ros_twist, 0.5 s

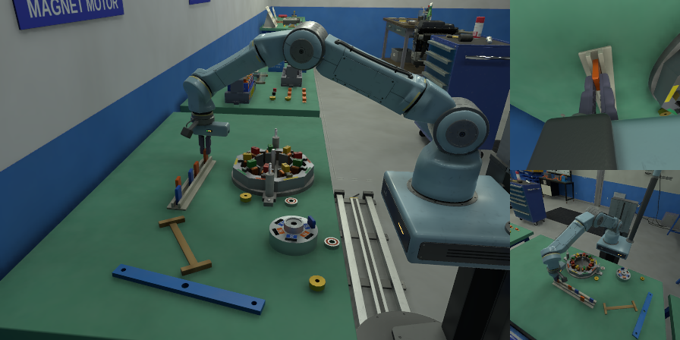R 714 -147 51, 0 0 -100, -100 6 0, 7. Base. Camera 450 920 498, 9 -90 -43, -99 -10 1

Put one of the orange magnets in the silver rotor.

twist: {linear: {x: -0.027, y: 0.030, z: 0.117}, angular: {x: 0.00, y: 0.00, z: 0.14}}
gripper: {position: 0.000}
cmd_vel: {linear: {x: 0.000, y: 0.000}, angular: {z: 0.000}}
